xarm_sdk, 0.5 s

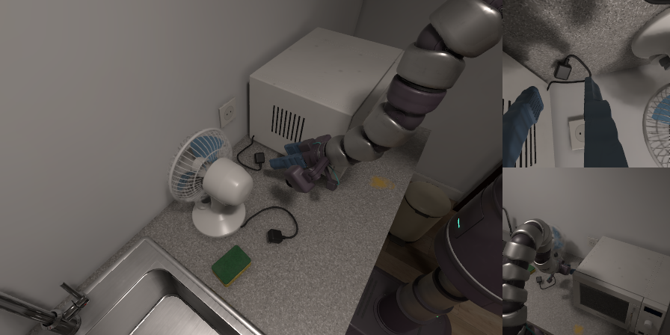R 662 160 117, 74 1 -67, 2 100 4, 68. Camera 398 653 737, 39 -53 -76, -81 -59 0
arm.set_servo_cartesian([662.5, 159.9, 117.5, 176.7, 47.9, 176.4])
arm.set_gripper_position(500)

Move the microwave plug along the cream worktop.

finish()
